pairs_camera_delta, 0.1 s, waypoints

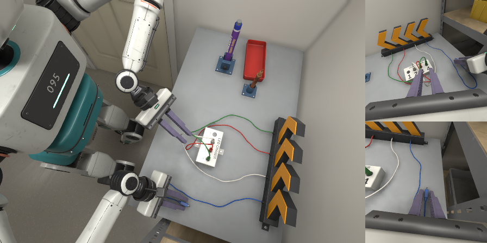R -1 292 672, 61 49 63, -36 87 -33, 21. L 9 50 635, 64 63 44, -57 77 -28, 21. Camera 749, -1 -36 -93

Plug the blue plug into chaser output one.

R: position x=+0 y=+1 z=+1 rotation rx=+0.0 ry=-0.3 rz=-0.4 | L: position x=-2 y=-3 z=-5 rotation rx=+0.2 ry=-0.5 rz=+0.1
